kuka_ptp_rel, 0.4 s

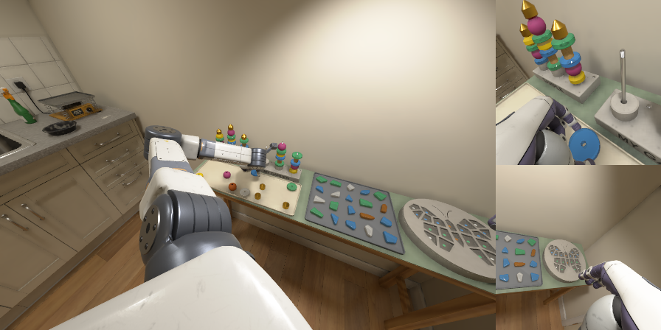R joints 117 15 -78 101 -98 101 -96, 478 31 423, 0 0 -100, 100 0 0, 96, tips 15 -12 123, 21 106 124, 4 106 125, -13 107 122, -28 104 102. L joints -40 82 16 107 34 -75 134, 409 617 44, 32 5 -95, 16 -99 0, 26, tips 15 -17 125, 15 -74 125, 7 -44 64, -10 -41 58, -21 -39 53. Torso joints 686. Base. Head 63 40. Camera 90 76 608, 35 68 -64, 89 -46 0

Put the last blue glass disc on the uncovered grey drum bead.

R: PTP_REL {A1 -0.04, A2 -0.06, A3 -0.05, A4 -0.21, A5 -0.04, A6 -0.06, A7 -0.15}
L: PTP_REL {A1 1.23, A2 -1.15, A3 14.92, A4 0.14, A5 5.93, A6 -7.16, A7 -15.37}
L: GRIP(11.2)
L: SET_middle({middle_x 0.0, middle_y -0.3, middle_z -1.2})
